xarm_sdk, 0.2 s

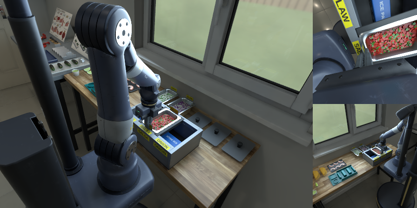R 277 85 985, 0 -1 -100, 100 0 0, 2. Base. Camera -154 -382 1565, 58 57 -59, 73 -68 6
arm.set_servo_cartesian([277.3, 84.7, 984.6, 179.9, 0.5, 90.0])
arm.set_gripper_position(18)
base.move(0.0, 0.0, 0.0)

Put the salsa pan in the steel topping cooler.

arm.set_servo_cartesian([277.0, 84.5, 985.3, 179.8, 0.2, 89.9])
arm.set_gripper_position(0)
base.move(0.0, -0.1, 0.0)
